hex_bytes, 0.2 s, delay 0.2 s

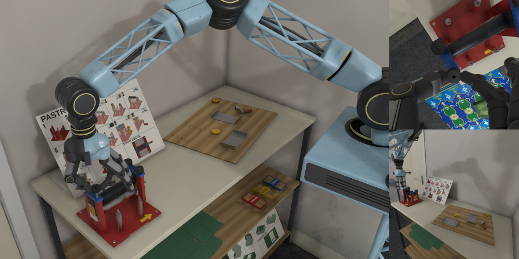R -281 671 800, 0 100 4, 97 -1 25, 19, tips 0 -23 175, 30 94 177, 0 20 177, -30 94 176. Camera 1707, 0 52 85, 100 1 0

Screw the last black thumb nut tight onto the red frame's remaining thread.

7FD7FC85B7DD8167FEF87800800800800800800800800800800800800
